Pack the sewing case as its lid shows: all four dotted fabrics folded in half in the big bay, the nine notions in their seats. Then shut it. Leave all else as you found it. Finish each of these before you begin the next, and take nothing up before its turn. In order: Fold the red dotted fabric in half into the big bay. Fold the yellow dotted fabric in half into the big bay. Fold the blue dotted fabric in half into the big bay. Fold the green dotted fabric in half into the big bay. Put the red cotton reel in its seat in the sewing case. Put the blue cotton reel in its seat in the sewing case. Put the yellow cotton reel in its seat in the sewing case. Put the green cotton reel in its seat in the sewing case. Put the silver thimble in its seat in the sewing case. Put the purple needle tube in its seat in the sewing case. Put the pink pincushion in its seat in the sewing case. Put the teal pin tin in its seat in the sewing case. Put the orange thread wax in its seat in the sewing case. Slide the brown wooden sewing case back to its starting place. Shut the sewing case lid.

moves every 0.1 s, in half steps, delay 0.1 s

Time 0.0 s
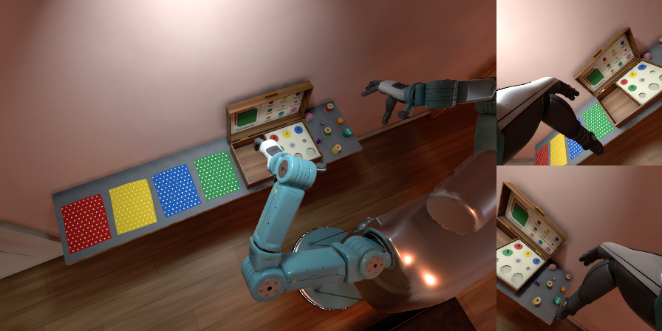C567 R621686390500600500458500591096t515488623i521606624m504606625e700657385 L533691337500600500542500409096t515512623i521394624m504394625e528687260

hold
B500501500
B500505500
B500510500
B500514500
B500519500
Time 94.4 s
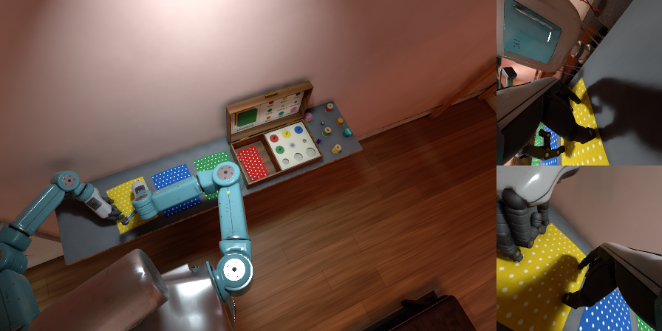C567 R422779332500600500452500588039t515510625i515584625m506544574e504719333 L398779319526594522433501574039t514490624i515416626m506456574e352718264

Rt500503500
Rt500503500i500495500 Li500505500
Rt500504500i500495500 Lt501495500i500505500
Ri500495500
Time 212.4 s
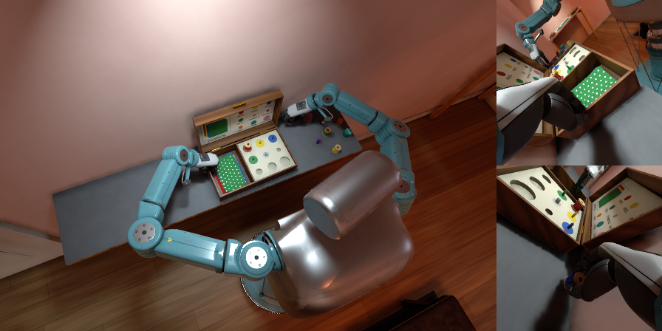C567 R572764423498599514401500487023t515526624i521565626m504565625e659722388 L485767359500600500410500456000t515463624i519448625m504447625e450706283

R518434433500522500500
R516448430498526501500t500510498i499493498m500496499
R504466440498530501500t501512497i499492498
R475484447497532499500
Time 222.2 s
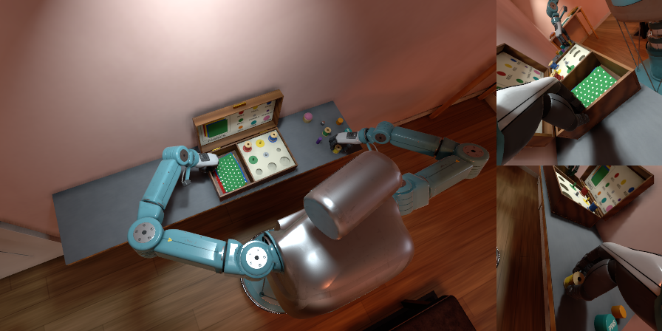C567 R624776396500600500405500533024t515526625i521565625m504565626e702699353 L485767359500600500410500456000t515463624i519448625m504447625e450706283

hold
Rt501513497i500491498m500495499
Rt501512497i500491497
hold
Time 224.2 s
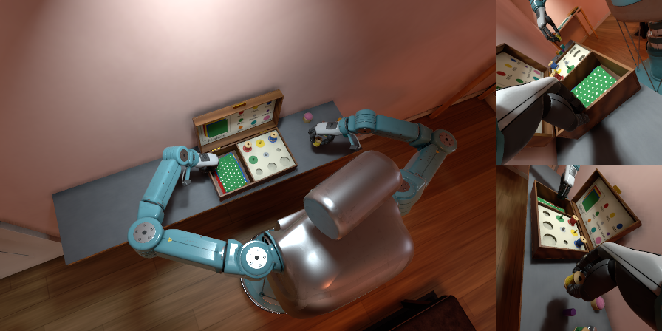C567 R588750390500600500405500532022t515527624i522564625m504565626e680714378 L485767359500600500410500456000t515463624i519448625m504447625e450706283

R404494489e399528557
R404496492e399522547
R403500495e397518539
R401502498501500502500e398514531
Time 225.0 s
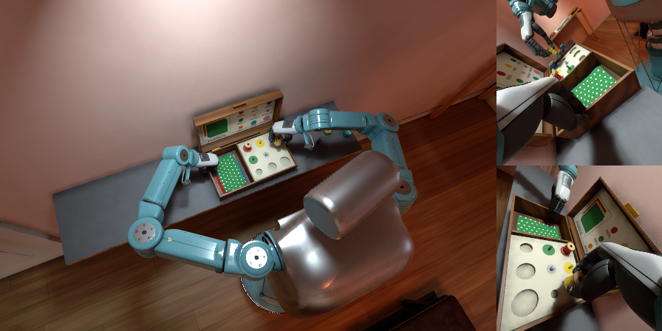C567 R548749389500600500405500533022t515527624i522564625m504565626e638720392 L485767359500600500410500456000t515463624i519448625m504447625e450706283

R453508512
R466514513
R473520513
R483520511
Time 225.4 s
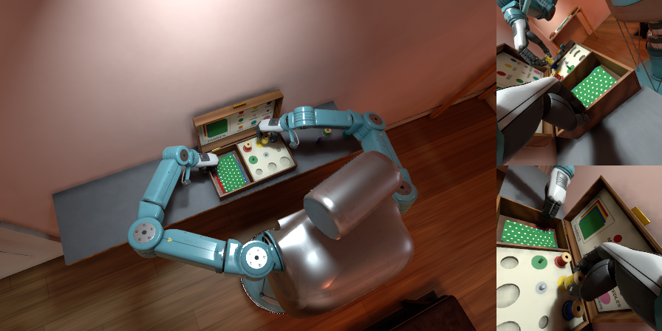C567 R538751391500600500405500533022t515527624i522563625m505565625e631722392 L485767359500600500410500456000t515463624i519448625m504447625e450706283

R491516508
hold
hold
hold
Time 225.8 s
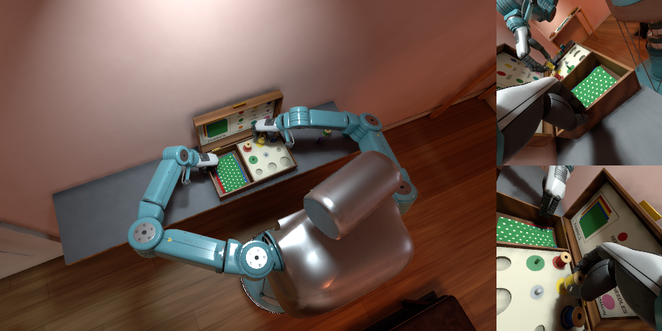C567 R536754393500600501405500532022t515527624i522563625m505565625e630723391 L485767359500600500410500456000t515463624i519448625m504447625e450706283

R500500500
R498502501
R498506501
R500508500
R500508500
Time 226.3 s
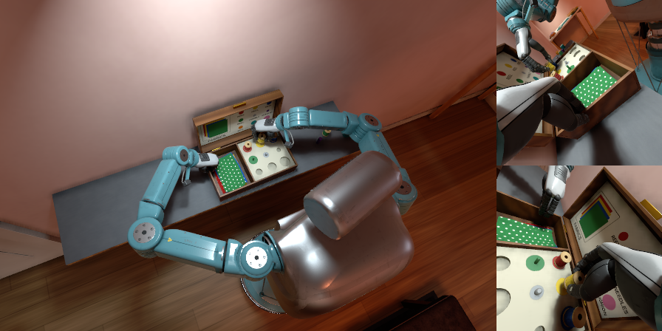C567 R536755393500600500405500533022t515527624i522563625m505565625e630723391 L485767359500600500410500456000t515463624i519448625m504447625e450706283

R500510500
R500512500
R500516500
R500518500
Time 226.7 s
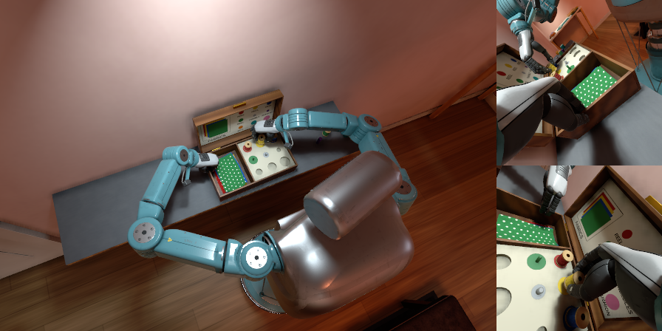C567 R536758393500600500405500533022t515527624i522563625m505565625e630724391 L485767359500600500410500456000t515463624i519448625m504447625e450706283

R500518500
R500516500
R500512500
R500506500
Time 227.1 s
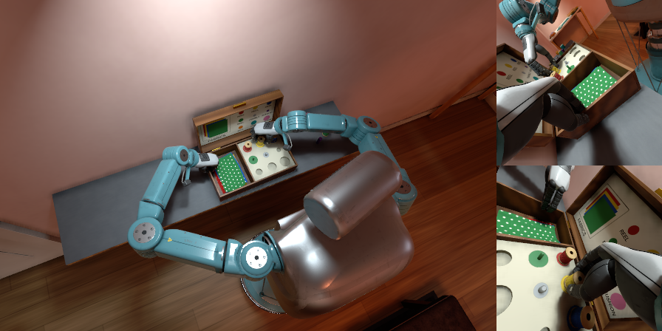C567 R536761393500600500405500533022t515527624i522563625m505565625e630726390 L485767359500600500410500456000t515463624i519448625m504447625e450706283

hold
hold
Rt501510498i499494499m500496499
Rt500503499i500498499m500499499
Rt500499500i500501500m500501500
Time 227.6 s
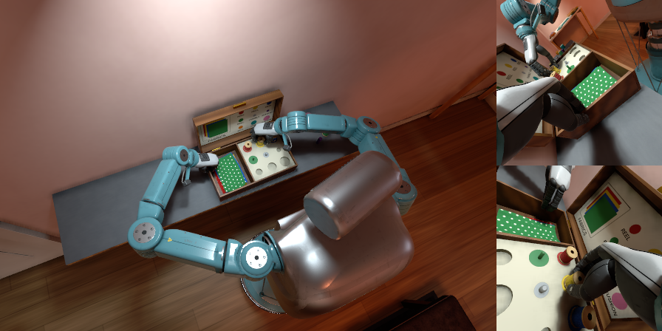C567 R536761393500600500405500533023t515527624i521564626m505565626e630726390 L485767359500600500410500456000t515463624i519448625m504447625e450706283

Rt500499500m500501500
Rt500499500i500502500m500502500
Rt500498500i500502500m500503500
Rt500494500i500507500m500506500
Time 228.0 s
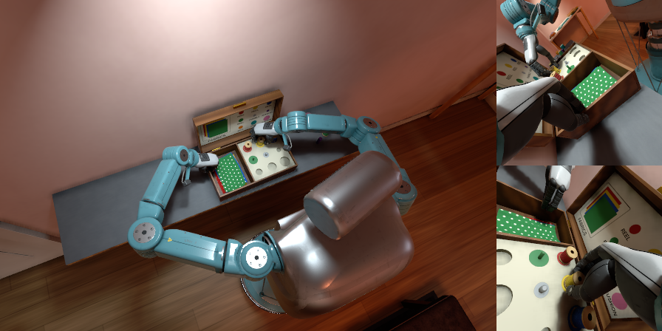C567 R536761393500600500405500533027t515525624i522566625m505567625e630726390 L485767359500600500410500456000t515463624i519448625m504447625e450706283

Rt500493500i500509500m500508500
Rt500496500
hold
Ri499501500
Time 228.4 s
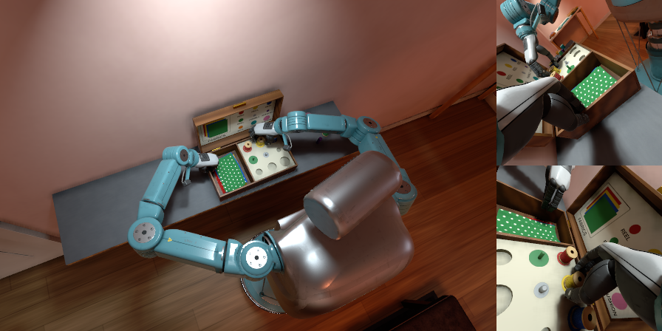C567 R536761393500600500405500533041t515519624i522575625m504575625e630726390 L485767359500600500410500456000t515463624i519448625m504447625e450706283

hold
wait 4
R500492500
R500484500
R500472500
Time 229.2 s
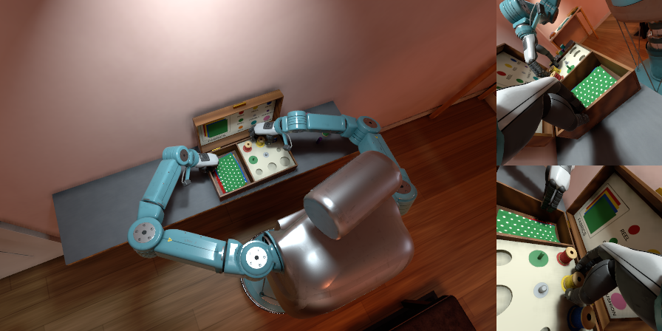C567 R536759393500600501405500533042t515519624i521575625m504575625e630726391 L485767359500600500410500456000t515463624i519448625m504447625e450706283

R502464499
R508458497
R514456496
R519462492e513476508
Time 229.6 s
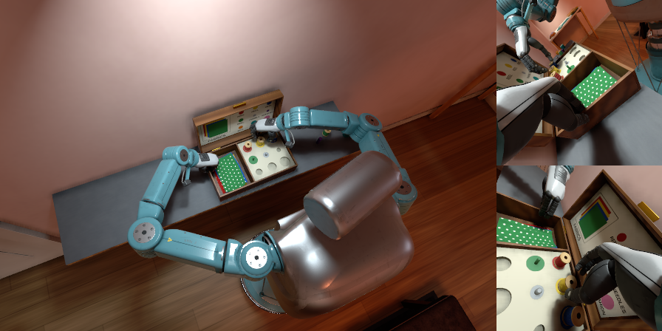C567 R537751392500600501405500533042t515519624i521575625m504575625e631722392 L485767359500600500410500456000t515463624i519448625m504447625e450706283

R519470492
R514486496
hold
R500500500
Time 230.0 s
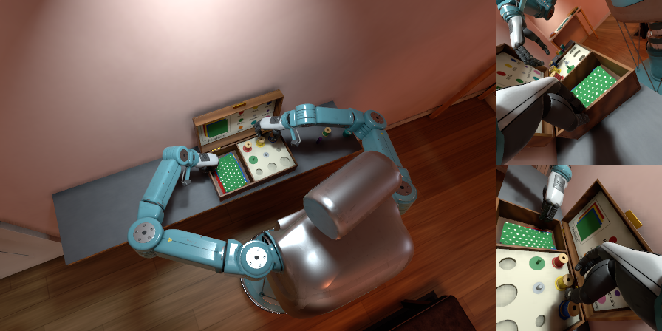C567 R540747391500600501405500533042t515519624i521575625m504575625e633719393 L485767359500600500410500456000t515463624i519448625m504447625e450706283

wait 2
R519500504t500498500i500502500m500502500
R543500507
R567502511
R582502515
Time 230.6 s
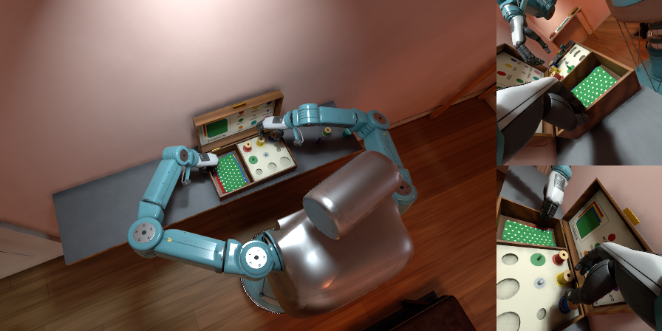C567 R544747392500600500405500533044t515518624i521576625m504577626e637719393 L485767359500600500410500456000t515463624i519448625m504447625e450706283

R590502517
R590504520
R586504522
R585504528
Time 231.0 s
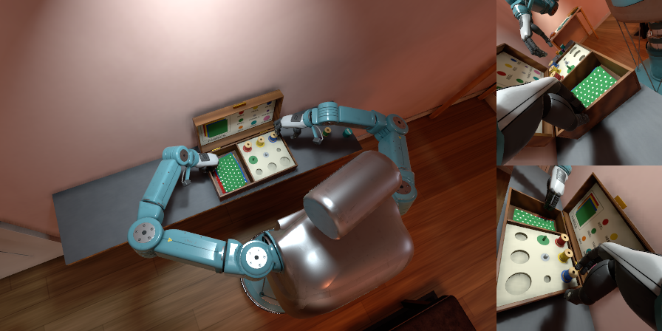C567 R564748396499600501405499533045t515517624i521577625m504577626e660719388 L485767359500600500410500456000t515463624i519448625m504447625e450706283

R584506533e581480466
R584508536
R585510538
R587512538
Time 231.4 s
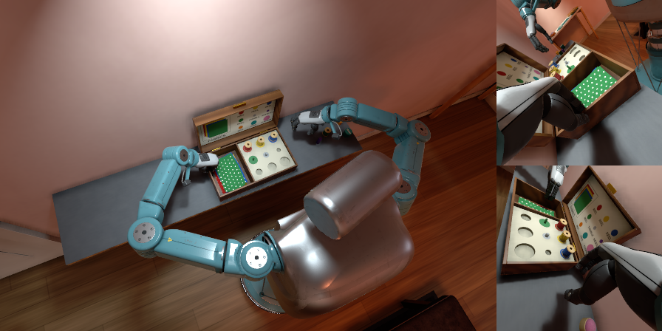C567 R582749403500600501405499532045t515517624i521577625m504577626e676715380 L485767359500600500410500456000t515463624i519448625m504447625e450706283

R589514540
R586518539
R579522536
R574526533
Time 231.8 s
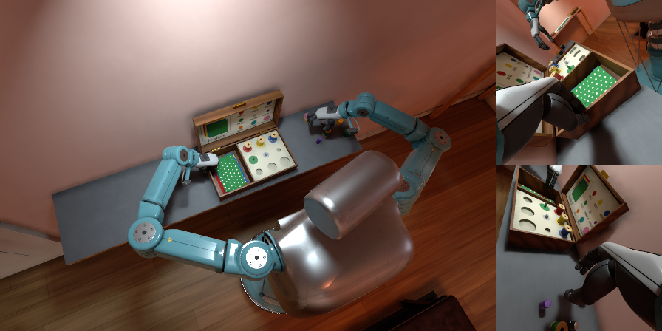C567 R600753411500600500405499533045t515517624i521577625m504577626e688711371 L485767359500600500410500456000t515463624i519448625m504447625e450706283

R568540530
R558554526
R539562520
R522562512
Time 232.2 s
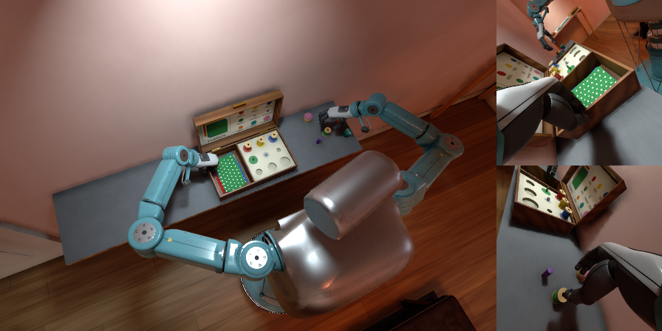C567 R613762417500600500405499533045t515517624i521577625m504577626e692710366 L485767359500600500410500456000t515463624i519448625m504447625e450706283

R508554504
R502544499
R500534500
R500528500
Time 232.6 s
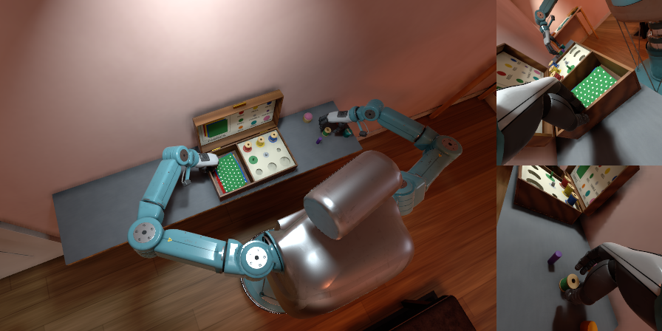C567 R615772418500600500405500533045t515517624i521577625m504577626e692713366 L485767359500600500410500456000t515463624i519448625m504447625e450706283

R500518500
R499508498
hold
hold
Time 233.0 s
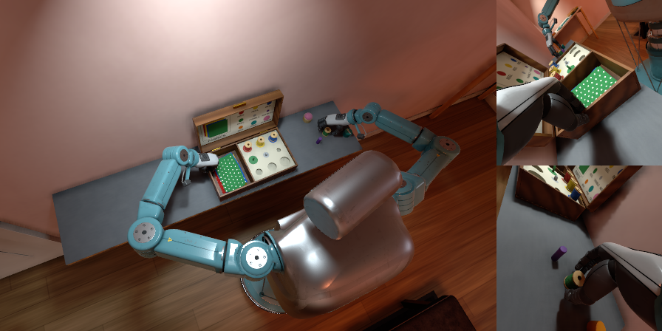C567 R615776418500600501405500533045t515517624i521577625m504577626e692714366 L485767359500600500410500456000t515463624i519448625m504447625e450706283

R500500500
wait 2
Rt500506500i500495500m500494500
Rt500512500i500489500m500488500
Rt500512500i500488500m500488500
Rt500511500i500488500m500488500
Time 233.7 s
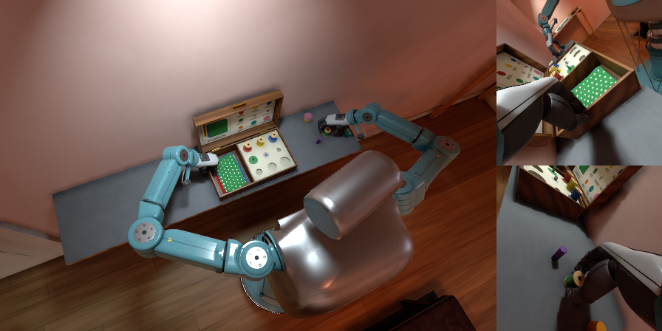C567 R615776418500600501405500533029t515525624i521569625m504569626e692714366 L485767359500600500410500456000t515463624i519448625m504447625e450706283

Rt500498500i500499500m500497500 Lt501476490i500518491
Rt501504499i500498499m500499499
Rt501511497i500496498m500499498
Rt501515496i500493498m500497498 Li499517492
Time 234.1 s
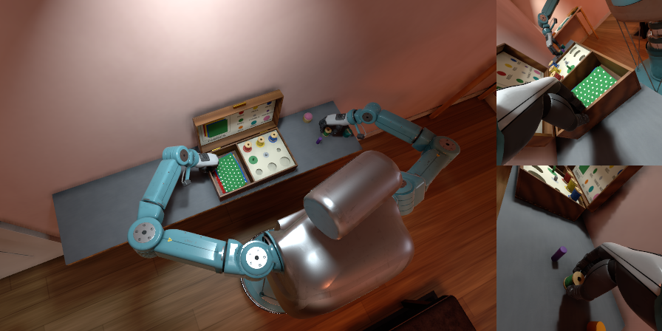C567 R615776418500600501405500533025t515526625i521566626m504565626e692714366 L485767359500600500410500456000t515463624i520448625m505447625e450706283

hold
Ri499491497m500494498
Rt500508498i499493498m500496499 Li498515493
hold
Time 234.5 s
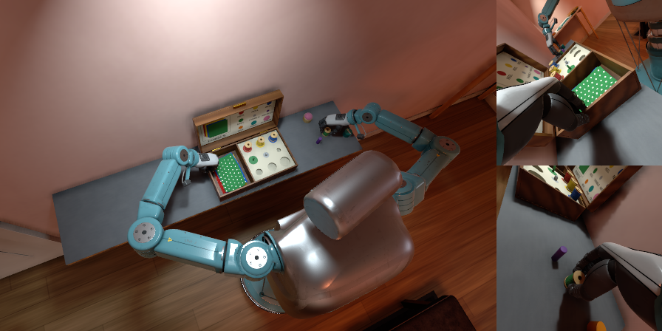C567 R615776418500600501405500533023t515528624i521566625m504565625e692714366 L485767359500600500410500456000t515463624i523448625m505447625e450706283

Rt501509498i500494499 Li496513495
Li493509497
L500500500i494511496m500505498
Lt502476490i496516493m500506497
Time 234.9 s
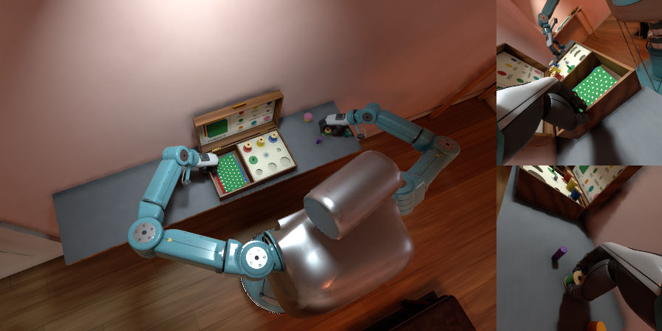C567 R615776418500600501405500533023t515527624i521566626m504565626e692714366 L485767359500600500410500456001t515463624i522447626m504447625e450706283

Li497518492m500507497
Li499519491
hold
Li496515493m500506497
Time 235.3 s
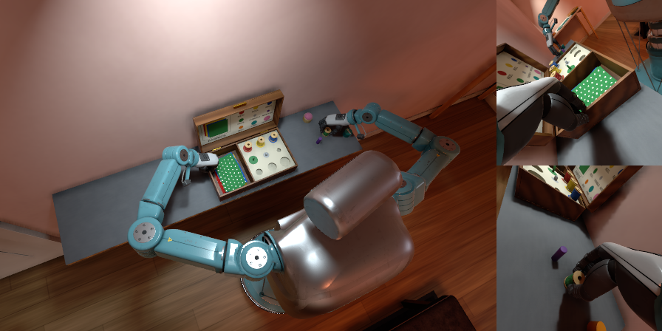C567 R615776418500600501405500533023t515527624i521565626m504565626e692714366 L485767360500600500410500456000t515463624i524448626m504447625e450706283

hold
R500496500
R500482500
R498464501
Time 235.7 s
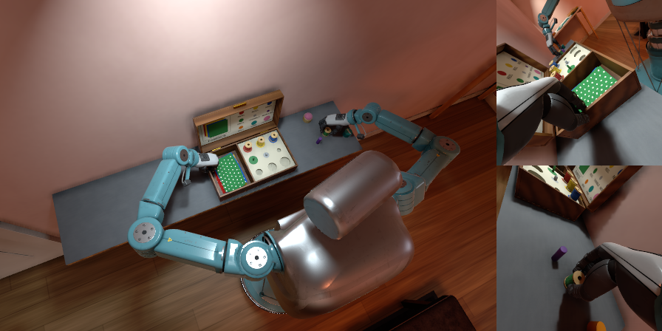C567 R615775418500600500405500533023t515527624i521566626m504565626e692713366 L485767359500600500410500456000t515463624i523448626m503447625e450706283

R497448499
R496442498
R492450496t499509498
R485458491 Lt502476490i497516492m501505498
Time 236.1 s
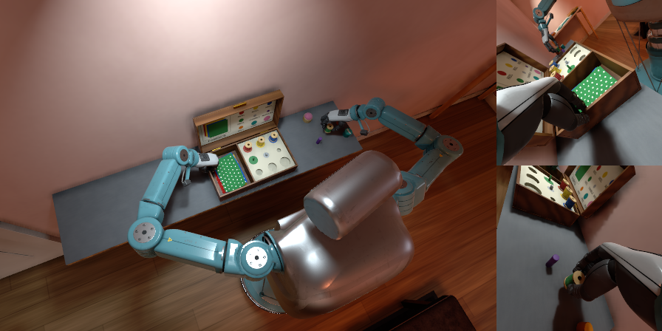C567 R614764417500600501406500533023t515527624i521565626m504565626e693711366 L485767359500600500410500456000t515463624i523448626m503447625e450706283

R472464483
R461466473500498500500
R445468464500496500500e483500521 Lt503476490i498518492m500506497
R434470458
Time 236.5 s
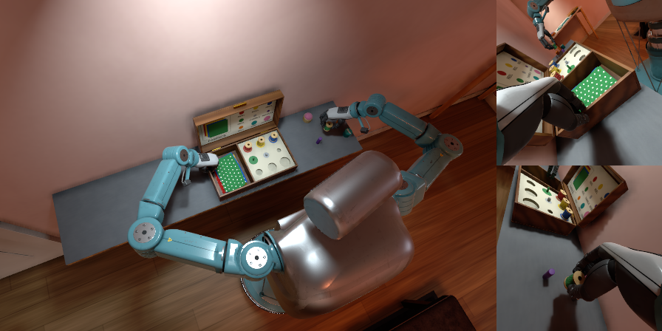C567 R608757413500600501405500532023t514527624i521565626m504565626e690711369 L485767359500600500410500456000t515463624i521448626m504447625e450706283

R422474451498496501500
R416478445498494501500t501510498 Li497517492
R410480444500494500500t501511497i499493498m500496498
R409482445500496500500
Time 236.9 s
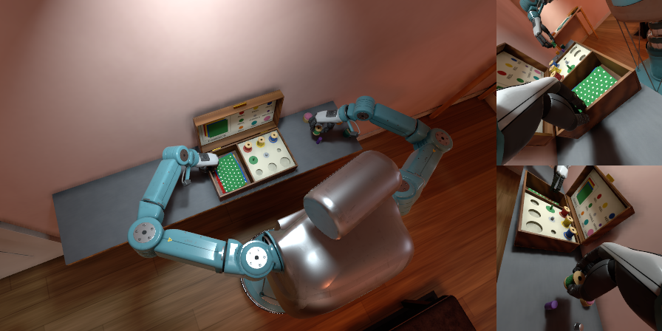C567 R591752402500600500404500529023t514527624i521565626m504565626e681714377 L485767359500600500410500456000t514463624i518448626m503447625e450706283

R408486448500496500500t501513497i499492498m501495499 Li502521490m501505497
R410490451500494500500i500491498m501495499
R414494456500494500500t501510498i500493498m501496499 Li501520490
R416496460499494503500t501509498i500494498e416510532 Li498517492
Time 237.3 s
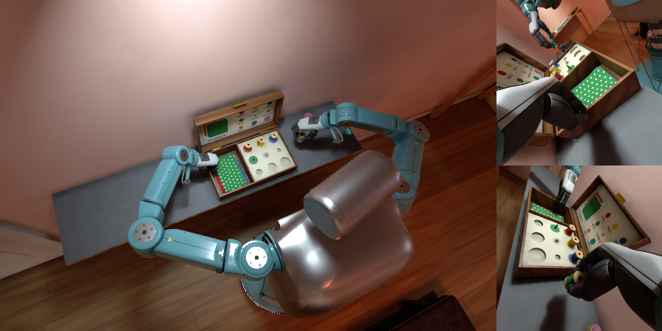C567 R572749392500600500403500525023t514528624i521565626m504565626e663719386 L485767360500600500410500456000t516463624i522448626m503447625e450706283

R411498460499494503500i499494498e411508528
R408500458500494500500e398508524
R404502456500494500500e394508517 Li496515493m501505498
R405502457501492502500
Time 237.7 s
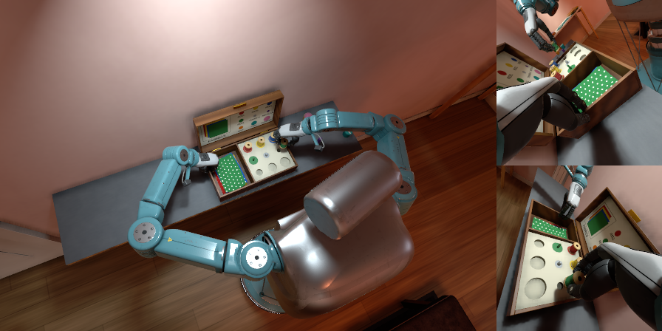C567 R556749384500600500402500522023t514527624i521565625m505565626e648720391 L485767360500600500410500456000t517463624i524449626m503447625e450706283

R413502462t501511497
R423500467500494500500t501512497i500492498 Li491513495
R438500471
R453506480m500495498 Li494516492
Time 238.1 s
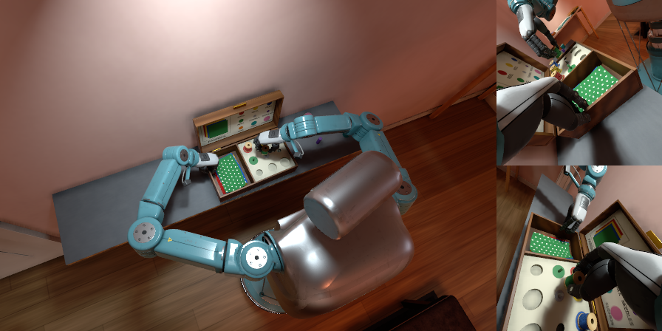C567 R535749375500600500401500516023t515527624i521565625m505565626e625721391 L485767359500600500410500456001t517463624i523448626m504447625e450706283

R470516491i499493498 Li498519491m500507497
R482522495t501510498i499494499m500496499 Li501520490
R491524497
R496520501
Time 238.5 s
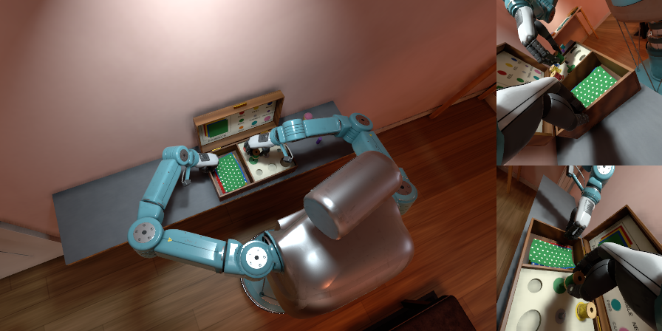C567 R529752373500600500401500516023t515527624i521565626m504565626e621723390 L485767360500600500410500456000t515463624i521448626m503447625e450706283

Rm500496498 Li498518491m501506497
hold
hold
Lt501484494i498512495m500504498
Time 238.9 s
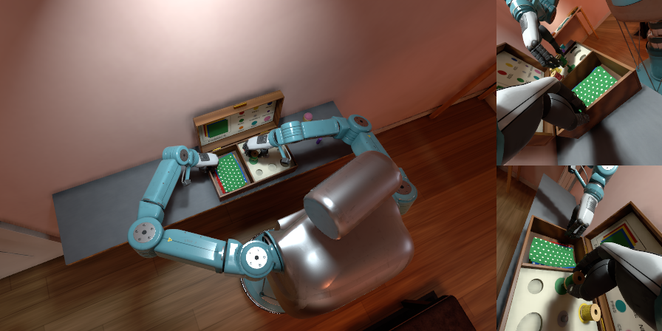C567 R529754373500600500401500516023t515527624i521565626m504565625e621724390 L485767360500600501410500456000t516463624i522448626m504447625e450706283

Lt500496499i499503499m500501500
Lt499501500i499499500m500499500
Lt499501500i499499500m500498500
Lt500501500i500498500m500498500
Lt500502500i500498500m500497500
Lt500506500i500489500m500492500
Lt499509500i500489500m500490500
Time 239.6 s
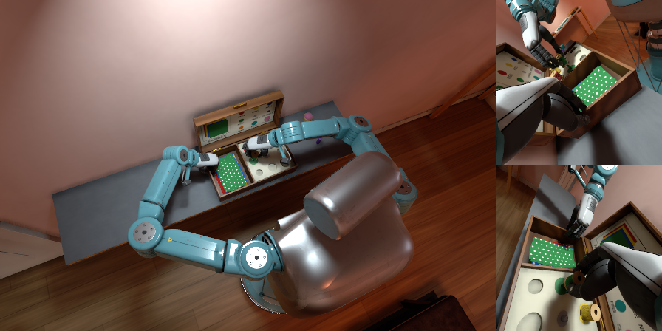C567 R529754373500600500401500516023t515527624i521565626m504565625e621724390 L485767359500600500410500456008t516466624i522444626m504443626e450706283

Lt499506500
Lt500502500i499497500
hold
Lt500499500
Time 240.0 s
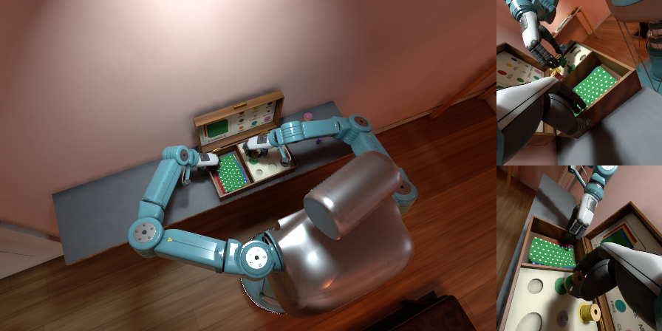C567 R529754373500600500401500516023t515527624i521565626m504565625e621724390 L485767359500600500410500456023t515472624i521434626m504434626e450706283

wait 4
R501502497
R499502496
R499504496
R501504497
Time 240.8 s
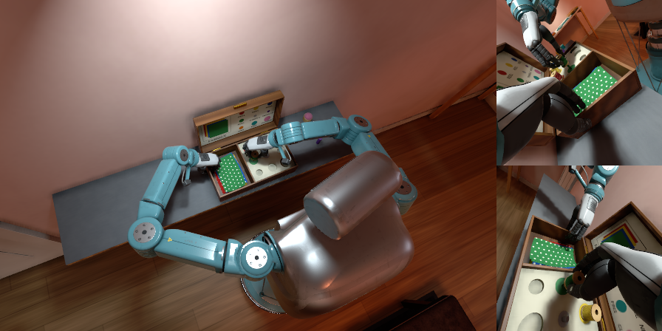C567 R529755373500600500401500516023t515527624i521565626m504565625e621724390 L485767359500600500410500456023t515472624i521434626m504434626e450706283

R501508497
R502510499
R500512500
R500514500
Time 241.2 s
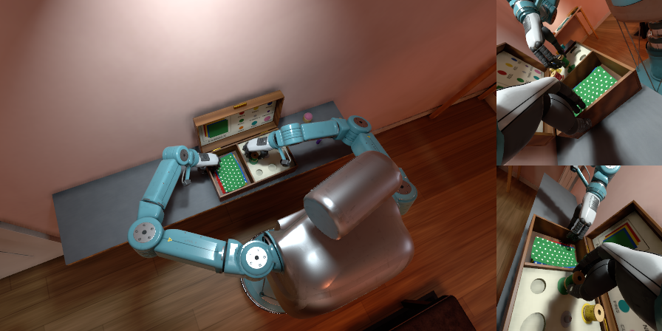C567 R529757372500600500401500516023t515527624i521565626m504565625e621725389 L485767359500600500410500456023t515472624i521434626m504434626e450706283

R500518500
R500520500
R500516500
R500512500
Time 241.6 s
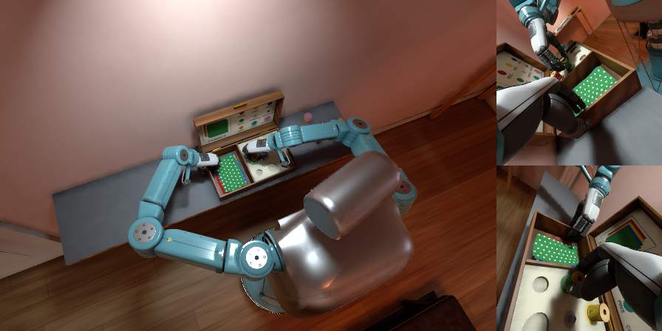C567 R529760372500600500401500516023t515527624i521565626m504565625e622727389 L485767360500600500410500456023t515472624i521434626m504434626e450706283

R500508500
hold
hold
R500500500t501507498i499495498m500498499
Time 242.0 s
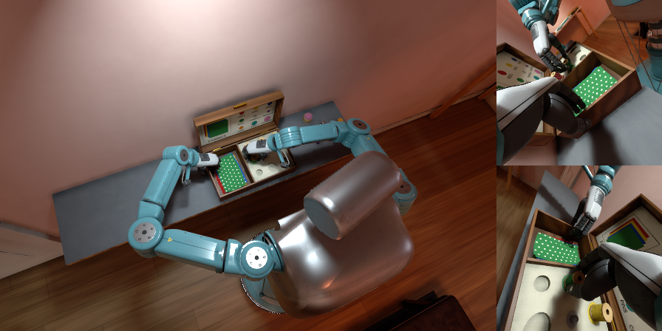C567 R529761372500600500401500516023t515527624i521565626m504565625e622728389 L485767359500600500410500456023t515472624i521434626m504434626e450706283

Rt500502500i500498500m500499500
Rt500499500i500501500m500501500
Rt500499500i500501500
Rt500499500i500502500m500502500
Rt500498500i500503500m500503500
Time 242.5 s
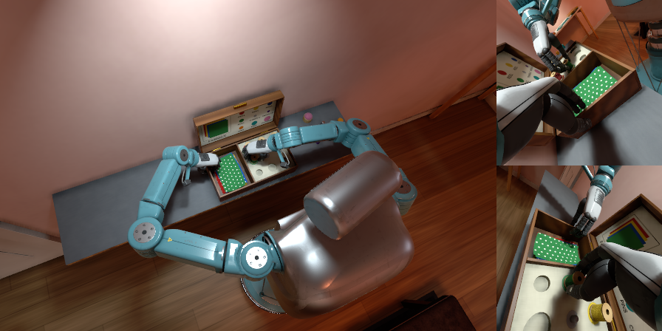C567 R529761372500600500401500516027t515525625i521567626m504566626e622728389 L485767359500600500410500456023t515472624i521434626m504434626e450706283

Rt500495500i500507500m500506500
Rt500493500i500508500m500508500
hold
Rt501497500i500502500
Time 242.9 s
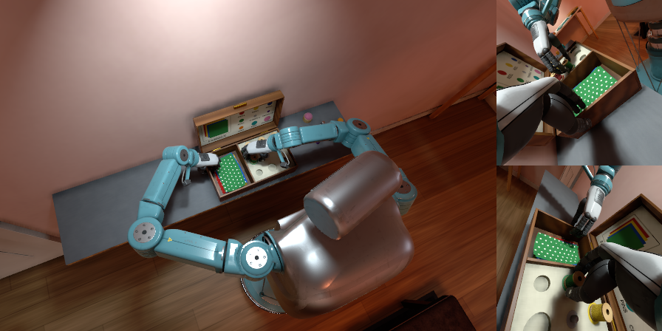C567 R529761372500600500401500516039t514520625i521574626m504573626e622728389 L485767359500600500410500456023t515472624i521434626m504434626e450706283

hold
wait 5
R500492500
R500482500
R500472500
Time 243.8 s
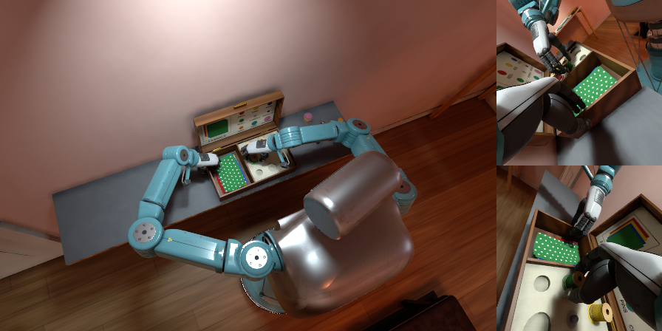C567 R529760372500600500401500516042t515518625i521575626m504575626e621727389 L485767360500600500410500456023t515472624i521434626m504434626e450706283

R502464499
R506458498
R514456496
R518464495
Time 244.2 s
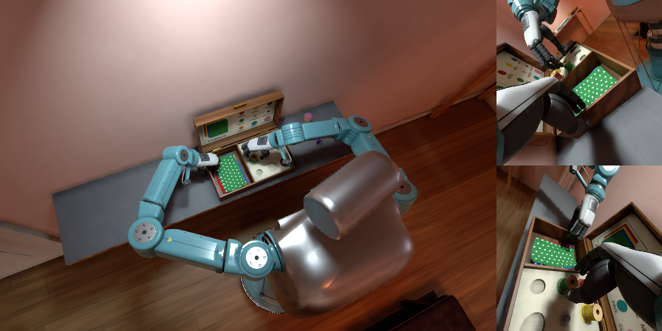C567 R530752372500600500401500516042t515518625i521575626m504575626e621723390 L485767359500600500410500456023t515472624i521434626m504434626e450706283

R519472492e513480508
R511484495
hold
hold
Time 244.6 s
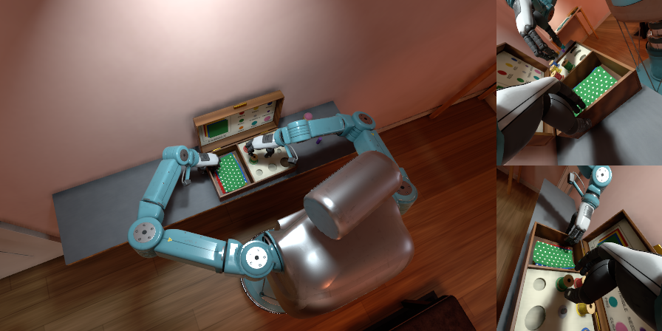C567 R533747371500600500401500516042t515518625i521575626m504575626e623720391 L485767359500600500410500456023t515472624i521434626m504434626e450706283

hold
R518500512t500503500i500497500m500499500
R536500526500502500500t500507499i500495499m500498499
R557502539500506500500t500503500i500497500m500497500
